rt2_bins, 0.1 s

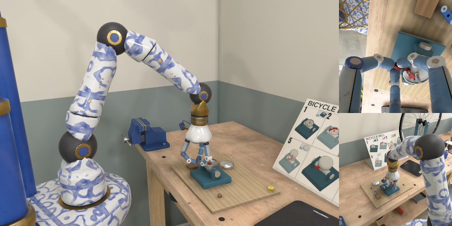R 402 -184 80, -4 4 -100, 78 -62 -6, 8, tips 0 -11 132, 11 5 133, -11 5 133. Base. Camera -309 -766 527, 68 68 -27, 70 -71 -4

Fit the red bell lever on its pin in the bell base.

0 128 128 128 128 128 128 230 128 128 128 128 128 128 127 128 128 128 128 128
